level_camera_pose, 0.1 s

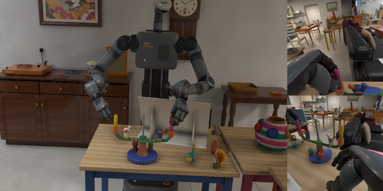R -164 600 1615, 58 82 3, 7 -1 -100, 39, tips 17 19 124, 26 75 125, 6 75 125, -13 40 67. L 167 546 1428, -43 87 -25, -34 10 93, 11, tips 17 -33 123, 25 -62 125, 6 -59 125, -14 -42 56. Base. Camera 754, 1 28 96, 100 -3 0
R459650654558582503507499400039t500500500i500500500m500500500r500500500 L542636607457587475466510593011t500500500i500500500m500500500r500500500 B500500500

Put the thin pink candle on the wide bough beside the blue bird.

Rm500499500r500500501 L542636607457587475466510593012t500501500i500498500m500499500
